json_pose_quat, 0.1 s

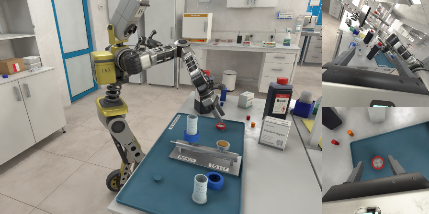R 368 -554 72, 39 -42 -82, -72 -69 1, 70. L 363 105 325, 34 -94 -7, -87 -34 35, 110. Camera -270 -1272 532, 37 83 -41, 91 -41 -1
{"right": {"position": [0.368, -0.554, 0.072], "rotation": [0.120, 0.877, -0.374, 0.276], "gripper": 0.070}, "left": {"position": [0.363, 0.105, 0.325], "rotation": [0.484, 0.663, -0.309, 0.480], "gripper": 0.110}}

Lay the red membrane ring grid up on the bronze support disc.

{"right": {"position": [0.369, -0.554, 0.065], "rotation": [0.118, 0.877, -0.375, 0.276]}, "left": {"position": [0.363, 0.104, 0.325], "rotation": [0.484, 0.663, -0.308, 0.480]}}
